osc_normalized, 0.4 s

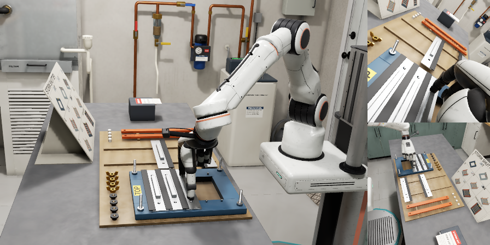R 553 255 52, 2 0 -100, -1 -100 0, 82, tips 21 -4 177, 21 135 178, 9 64 89, -15 60 80, -31 59 72. Base. Camera 795 1361 645, -19 -92 -34, -98 18 5

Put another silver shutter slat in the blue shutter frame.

[0.011, 0.000, 0.000, 0.000, 0.000, 0.000, -0.19, -0.005, -0.133, -0.016, -0.005, 0.133, -0.011, 0.000, 0.000, 0.000, 0.000, 0.000, 0.000, 0.000, 0.000, 0.000, 0.000, 0.000, 0.000]
